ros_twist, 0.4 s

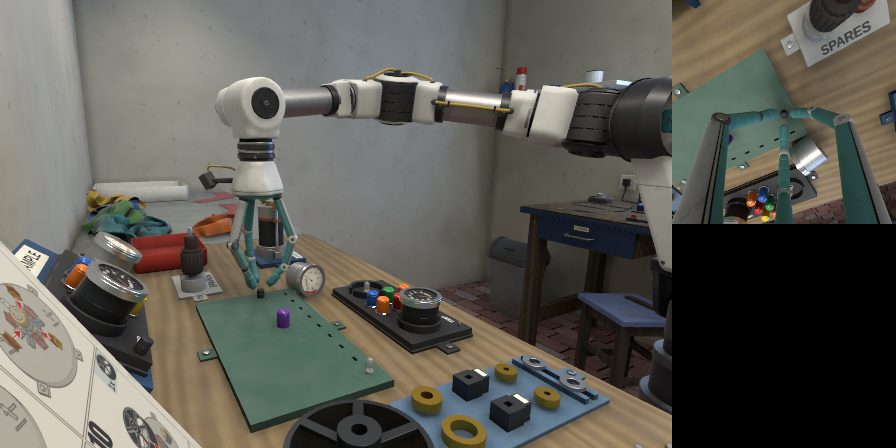R 670 -286 893, 0 0 -100, -74 -68 0, 22, tips 0 -17 199, 15 8 200, -15 9 200. Camera 746 387 1126, -30 -93 -20, -95 30 1

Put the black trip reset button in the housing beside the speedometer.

twist: {linear: {x: -0.001, y: 0.000, z: -0.033}, angular: {x: 0.00, y: 0.00, z: 0.00}}
gripper: {position: 0.022}
thumb: {thumb_x: 0.000, thumb_y: 0.000, thumb_z: 0.000}
index: {index_x: 0.000, index_y: 0.000, index_z: 0.000}
middle: {middle_x: 0.000, middle_y: 0.000, middle_z: 0.000}
